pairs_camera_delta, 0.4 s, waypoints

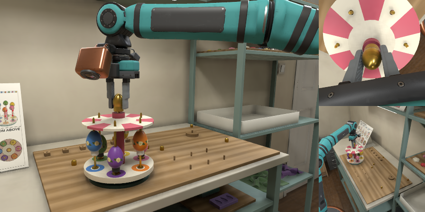R -115 -5 660, -1 99 16, 97 5 -24, 31. Base. Camera 318, 1 -99 -16

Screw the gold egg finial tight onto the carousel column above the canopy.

position x=+0 y=+0 z=+0 rotation rx=-0.3 ry=+54.0 rz=+8.3 grip=-2 | base forward=+0 left=+0 turn_left=+0.0
